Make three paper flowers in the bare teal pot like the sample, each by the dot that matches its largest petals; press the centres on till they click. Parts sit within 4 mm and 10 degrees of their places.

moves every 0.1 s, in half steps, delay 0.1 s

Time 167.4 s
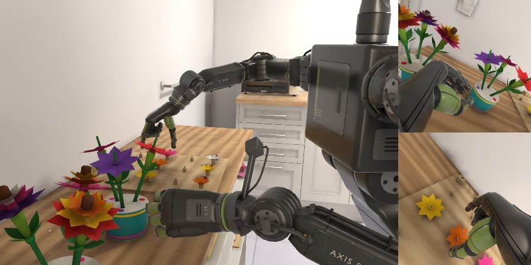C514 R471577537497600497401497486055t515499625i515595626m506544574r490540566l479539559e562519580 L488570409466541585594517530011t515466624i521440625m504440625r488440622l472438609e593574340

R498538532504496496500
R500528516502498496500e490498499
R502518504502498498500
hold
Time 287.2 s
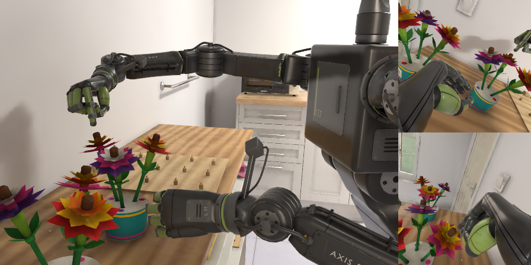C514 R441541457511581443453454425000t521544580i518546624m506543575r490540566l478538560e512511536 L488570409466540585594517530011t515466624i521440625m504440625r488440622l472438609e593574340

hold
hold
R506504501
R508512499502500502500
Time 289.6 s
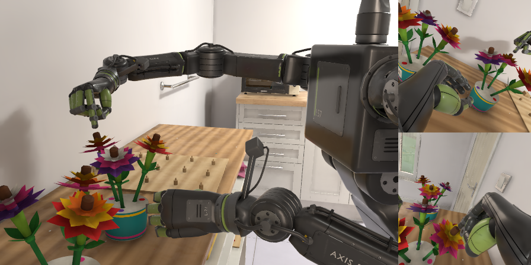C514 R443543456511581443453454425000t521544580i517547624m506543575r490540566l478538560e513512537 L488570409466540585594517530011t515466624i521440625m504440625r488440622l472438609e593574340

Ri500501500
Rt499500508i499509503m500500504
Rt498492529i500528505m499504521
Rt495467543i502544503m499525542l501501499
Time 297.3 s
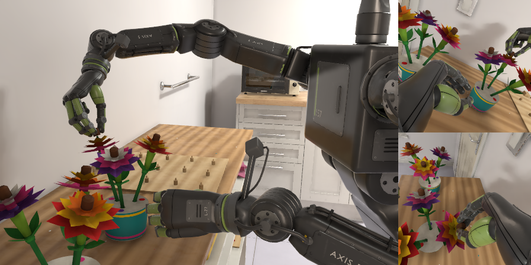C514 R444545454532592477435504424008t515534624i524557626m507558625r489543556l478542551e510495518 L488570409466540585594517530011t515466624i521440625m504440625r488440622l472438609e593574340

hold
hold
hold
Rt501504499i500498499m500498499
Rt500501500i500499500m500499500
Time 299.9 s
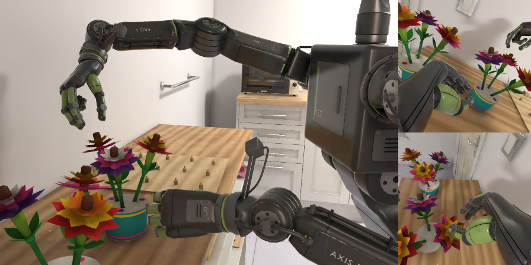C514 R442539455532592477434504425033t543540622i526593626m507585630r490539578l479538563e510494516 L488570409466540585594517530011t515466624i521440625m504440625r488440622l472438609e593574340

Rt502556456i501538475m497555472r493598514l477575524
Rt493535471r497575483l484571498
Rt491518485i500505496m499506495r500523488l494535488
Rt496503498i496489511m500490508r500503497l499511492
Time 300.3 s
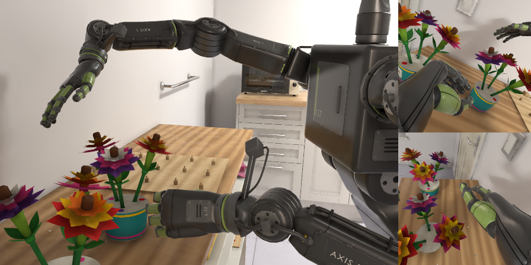C514 R442539455532592477435504425031t561600576i527642599m504651604r483639604l459613594e510494516 L488570409466540585594517530011t515466624i521440625m504440625r488440622l472438609e593574340

Rt496487509i490459526m499457521r500480512l500495503
Rt489472514i491429526m500413504r504431510l507464513
Rt478459509i496424512m502410466r507408476l516430496
Rt469458497i499451501m503443450r506430451l517434466
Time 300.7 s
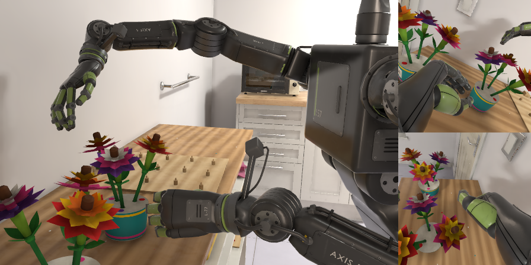C514 R442539455532592477435504425000t551583587i517587628m503579621r485588619l464592603e510494516 L488570409466540585594517530011t515466624i521440625m504440625r488440622l472438609e593574340

Rt477471493r503474455l505462457
Rr501497480l504491475
Rt493493499i501496499m500499497r500500493l504500494
R504498502500502502500t497498499i501496499l502501497
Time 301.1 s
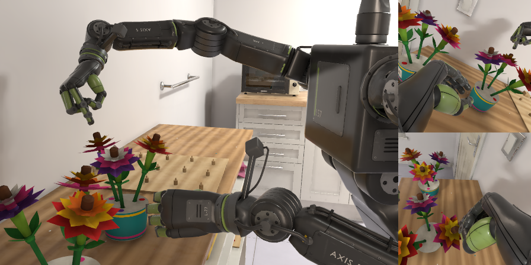C514 R442539455532592477434504425000t524547581i516553626m506544575r490540568l476538563e510494516 L488570409466540585594517530011t515466624i521440625m504440625r488440622l472438609e593574340

R503500506493504507500t498498499i500496499
R505500513486508515500
R506502515480512520500t499499499l500500499
R509504511477514524500
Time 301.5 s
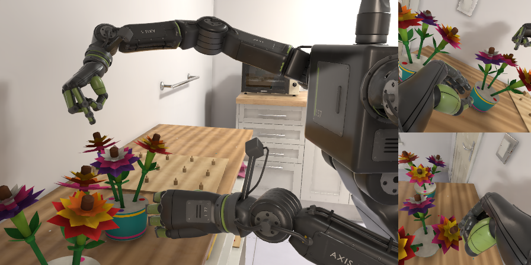C514 R442539456524592470431494427000t522545580i517548625m506543575r490540566l478539560e511493522 L488570409466540585594517530011t515466624i521440625m504440625r488440622l472438609e593574340

R507506509477514524500
R507504505477512524500
R508504503482510518500
R506502503487508513500
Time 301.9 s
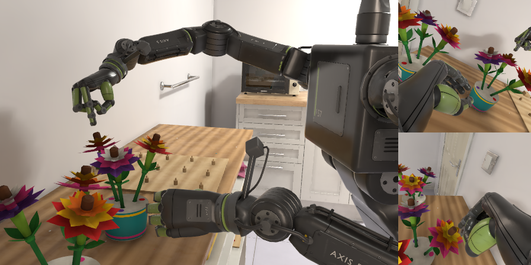C514 R442541457504589454428471437000t521544580i517548625m506543575r490540566l478539560e516494537 L488570409466540585594517530011t515466624i521440625m504440625r488440622l472438609e593574340

hold
hold
hold
R504500500500500502500
R504500500
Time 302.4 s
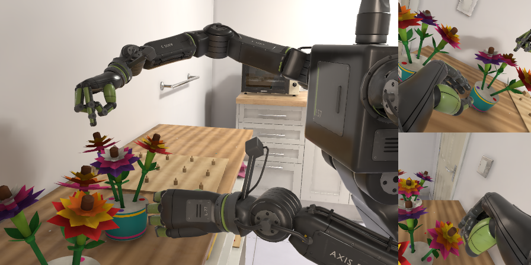C514 R442541457500587450428466440000t521544580i517548625m506543575r490540566l478539560e518496541 L488570409466540585594517530011t515466624i521440625m504440625r488440622l472438609e593574340

R504506498
R506512497
R506512497
R506508499
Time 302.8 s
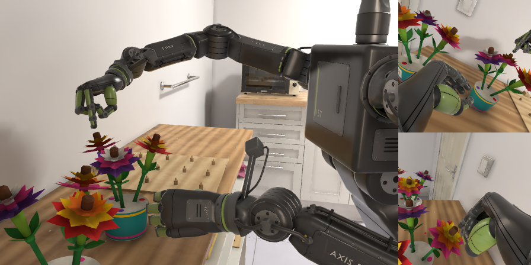C514 R443543456499587450428465440000t521544580i517548625m506543575r490540566l478539560e518497542 L488570409466540585594517530011t515466624i521440625m504440625r488440622l472438609e593574340

R508506499
R508506499
R508506499
R510508499
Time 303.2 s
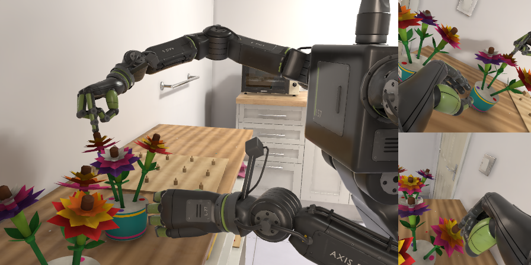C514 R443544456499587450428465440000t521544580i517548625m506543575r490540566l478539560e518498542 L488570409466540585594517530011t515466624i521440625m504440625r488440622l472438609e593574340

R510510499500498500500
R510514499
R510518497i501496499
R510522497
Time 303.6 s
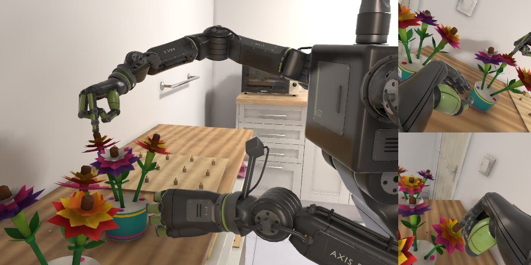C514 R444544456498586449428463441000t521544580i517551626m506543575r490540566l478539560e518498543 L488570409466540585594517530011t515466624i521440625m504440625r488440622l472438609e593574340

Ri501494498
Ri501494498
R511518495
hold
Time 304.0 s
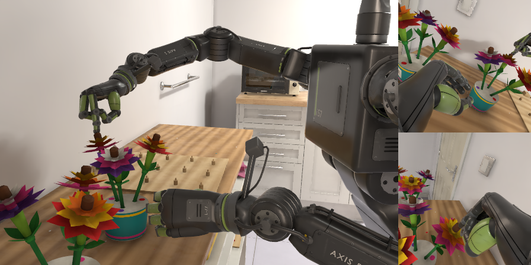C514 R444545456498586449428463441000t521544580i517549625m506543575r490540566l478539560e518499543 L488570409466540585594517530011t515466624i521440625m504440625r488440622l472438609e593574340

hold
R506510499i500497499
R502500500
R498490502
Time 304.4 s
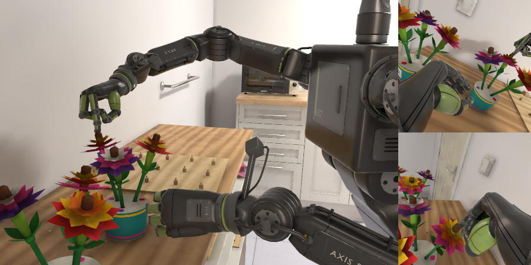C514 R444545456498586449428463441000t521544580i517548624m506543575r490540566l478539560e518498543 L488570409466540585594517530011t515466624i521440625m504440625r488440622l472438609e593574340

R498480504i500498499
R500482504
Ri500501500
R502496502
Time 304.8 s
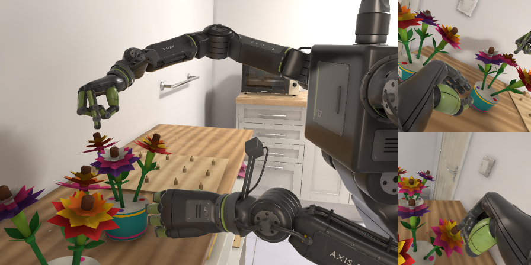C514 R444542456499586450428465440000t521544580i518545623m506543575r490540566l478539560e518497542 L488570409466540585594517530011t515466624i521440625m504440625r488440622l472438609e593574340

hold
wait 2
Rt500501502i499505501
Rt499500515i498519505m500501511
Rt497484537i500539506m499509532
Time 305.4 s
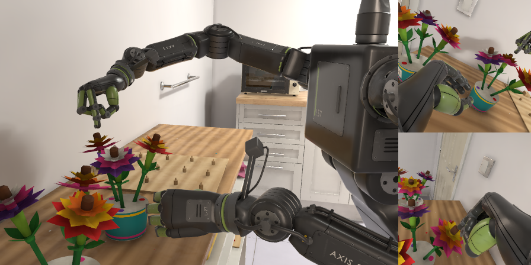C514 R444542456499586450428465440000t521544580i518545624m506543575r490540566l478539560e518497542 L488570409466540585594517530011t515466624i521440625m504440625r488440622l472438609e593574340

Rt495455541i504550501m499538547
Rt495446525i506538497m501559536l501500500
Rt497461506i506525495m501545516
Rt499482498m501528502
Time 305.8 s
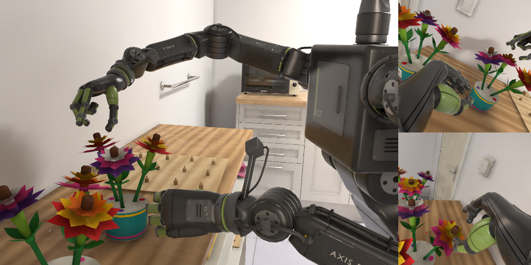C514 R444542456499586450428465440065t516506625i520594627m505578624r490540566l478539560e518497542 L488570409466540585594517530011t515466624i521440625m504440625r488440622l472438609e593574340

hold
hold
hold
hold
R500494500511494491500t500511502i500488501m500489500
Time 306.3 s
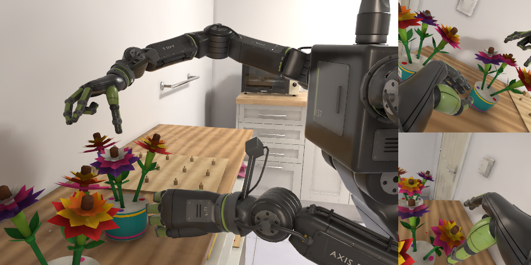C514 R444542456499586450428465440096t515488623i523604625m506606626r490540566l479539560e518497542 L488570409466540585594517530011t515466624i521440625m504440625r488440622l472438609e593574340

R496490498522490480500
R495488493527488477500t500514501i500489500m500489500
R495492493527486477500t500510499i500491499m500489499
R495492493525486477500t500509500i500490500m500488500
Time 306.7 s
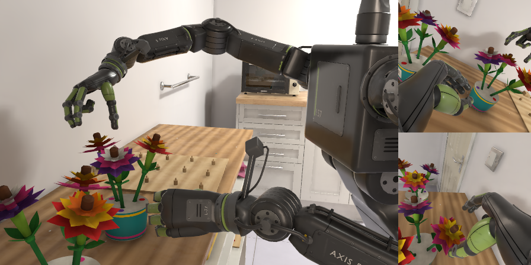C514 R443541456512591461429481432079t515500625i523592626m506595626r490540566l479539560e515492534 L488570409466540585594517530011t515466624i521440625m504440625r488440622l472438609e593574340

R495492493522490480500t500511500i500489500m500488500
R496496496516492486500t500512500i500488500m500488500
R500498496509496493500i500489500m500488500
R502500498504498496500t500509500i500487500m500488500
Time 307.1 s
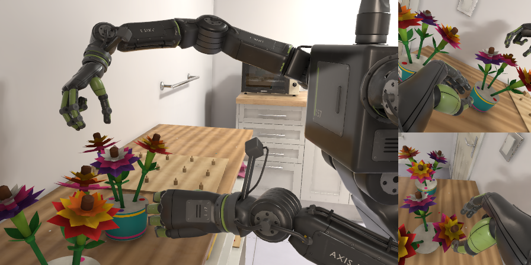C514 R442540455528593478434502425051t515513625i523578626m506580625r490540566l479539560e511493518 L488570409466540585594517530011t515466624i521440625m504440625r488440622l472438609e593574340

Rt500510500i500494500m500489500
Rt500510500i500494500m500495500
Rt500501499i500497499
Rt500504499i500494499m500496499r500500499l500501498
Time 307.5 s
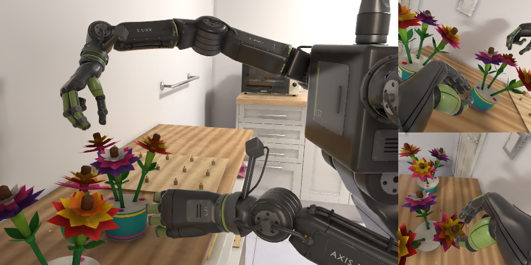C514 R442541455530593480434505425027t515525625i523567626m506566625r490540566l479539560e510493516 L488570409466540585594517530011t515466624i521440625m504440625r488440622l472438609e593574340

R506504501t500502500i500499500m500499500r501500500l500501500
R508516499500500502500t500507499i500498500m500497499r500500499l501500499
R510522499t500502500i500502500m500501500r500500501l501500501
R510520499
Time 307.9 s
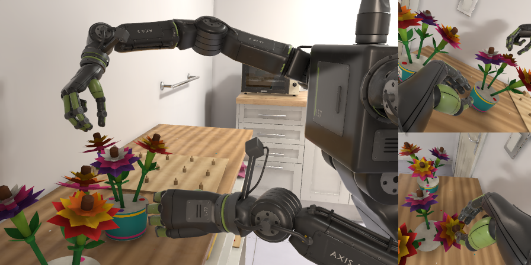C514 R443542454530593480434505425020t515529624i523564625m506564625r490540565l479539559e510493517 L488570409466540585594517530011t515466624i521440625m504440625r488440622l472438609e593574340

R508514499
R508512499
R506506499
R504502500
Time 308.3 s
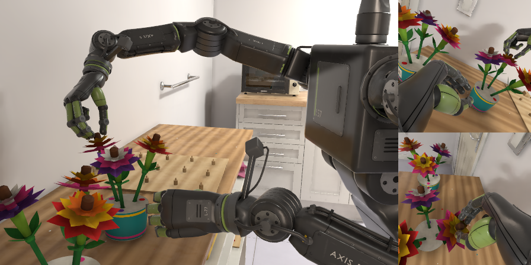C514 R444546454529593480434504425020t515530624i523565625m506565625r490540566l479539560e510494518 L488570409466540585594517530011t515466624i521440625m504440625r488440622l472438609e593574340

hold
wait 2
Rt500504500i500496500m500496500
hold
Ri500496500m500496500
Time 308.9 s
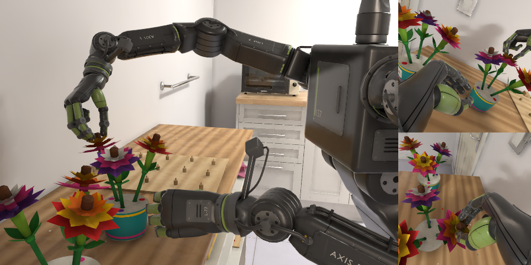C514 R444547453529593480434504425019t515530624i523564625m506564625r490540566l479539560e510494518 L488570409466540585594517530011t515466624i521440625m504440625r488440622l472438609e593574340

Rt500503500i500496500m500496500
Rt500503500i500496500m500496500
Rt500498500i500496500m500496500
Rt500501500i500499500m501500500
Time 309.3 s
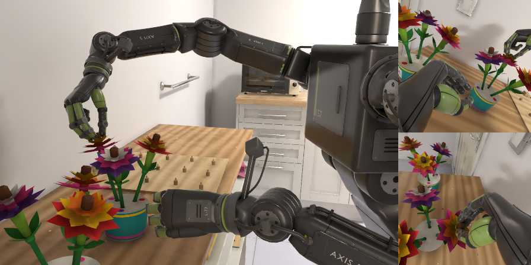C514 R444547453529593480434504425011t515533624i524560625m506559625r490540566l479539560e510494518 L488570409466540585594517530011t515466624i521440625m504440625r488440622l472438609e593574340

Rt500506498i500499499m500499499r500500499l500500499
Rt501511497i499498499m500498499r500500497l500500497
hold
R502496502t501508498i499496499m500496498r500500497l501500497
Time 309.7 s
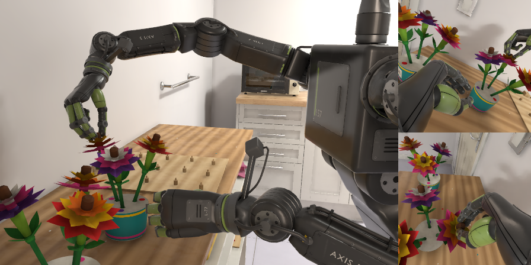C514 R444547453529593480434504425009t515534624i524559625m506559625r490540565l479539558e510494518 L488570409466540585594517530011t515466624i521440625m504440625r488440622l472438609e593574340

R502492502t501507498r500500497l501501498
R502490502r500500497l501501498
R500490504r500500497l500500498
hold
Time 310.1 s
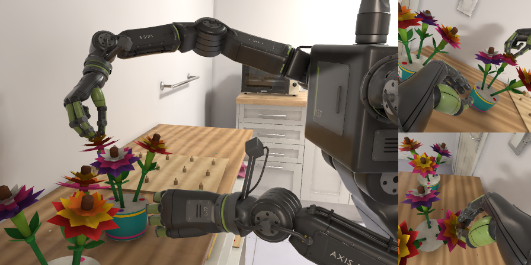C514 R444546453529593480434504425009t515535624i523559625m506558625r490540561l479540555e510494518 L488570409466540585594517530011t515466624i521440625m504440625r488440622l472438609e593574340

R502496502r500501497l500500498
hold
hold
Rr499501498l500501498
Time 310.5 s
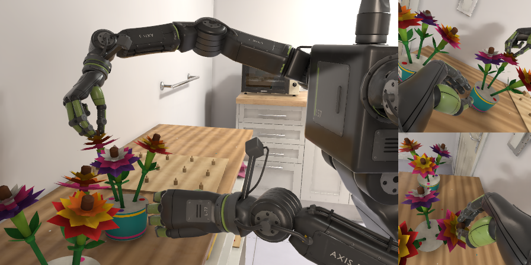C514 R444545454529593480434504425009t515535624i523559625m506558625r490541558l479540553e510494518 L488570409466540585594517530011t515466624i521440625m504440625r488440622l472438609e593574340

R504500502
R504502502
R506504501r500502499l500501500
R506504501
R504502500
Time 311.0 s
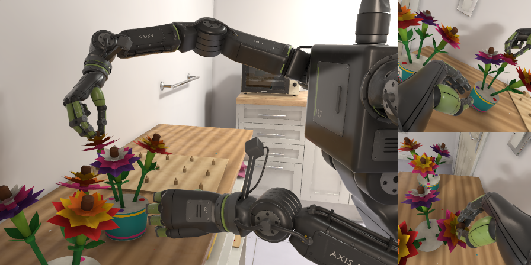C514 R444546453529593480434504425009t515535624i523559625m506558625r490542556l478541551e510494518 L488570409466540585594517530011t515466624i521440625m504440625r488440622l472438609e593574340

hold
hold
R504498502
hold
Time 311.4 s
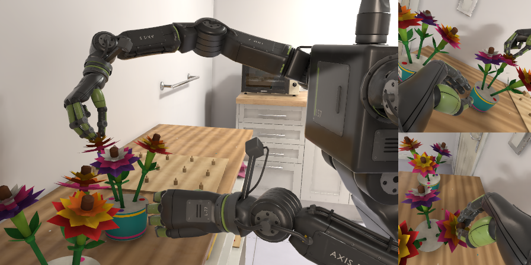C514 R444547453529593480434504425009t515535624i523559625m506558625r490543556l478542551e510494518 L488570409466540585594517530011t515466624i521440625m504440625r488440622l472438609e593574340

hold
hold
Rt500505499i500497499m500498499
Rt500502500i500499500m500499500
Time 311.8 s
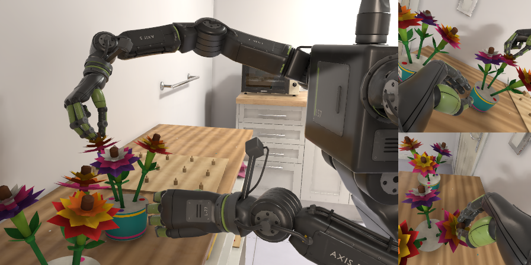C514 R444547453529593480434504425009t515535624i523559625m506558625r490543556l478542551e510494518 L488570409466540585594517530011t515466624i521440625m504440625r488440622l472438609e593574340

Rt500499500i500501500m500501500
Rt500497500i500504500m500503500
Rt500496500i500504500m500504500
hold
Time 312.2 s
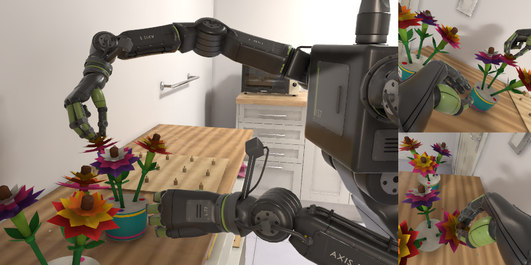C514 R444547453529593480434504425012t515533624i524561625m506560625r490543556l478542551e510494518 L488570409466540585594517530011t515466624i521440625m504440625r488440622l472438609e593574340

Ri500502500m500503500r500498504l501498502
Rt500499500l500499503
R502496502t500499500i500501500r500498507l501498505
R497482506m500501500l500499504
